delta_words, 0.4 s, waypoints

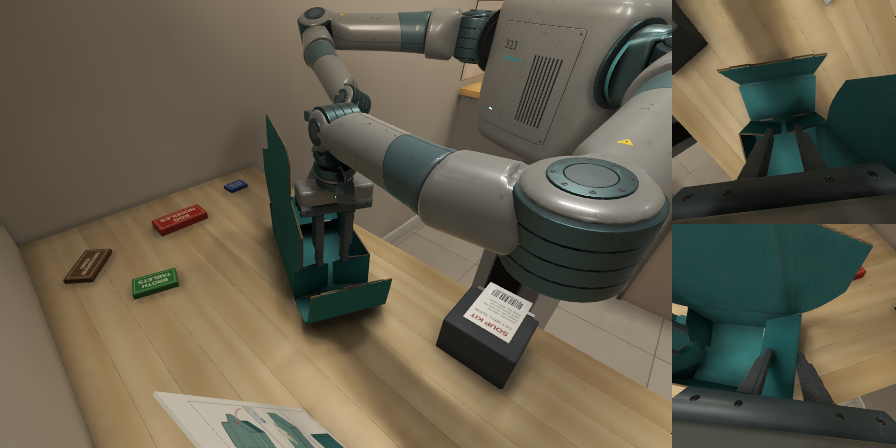R -64 444 723, -41 86 -32, -33 18 92, 45. L 0 436 511, -2 100 1, -95 -1 -33, 39. Base. Camera 1405, 1 57 82, 100 -2 0

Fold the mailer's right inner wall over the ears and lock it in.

R left 4 down 3 near 1 tipright 3 close 9 L left 4 down 4 tipaway 0 open 4 B500500500
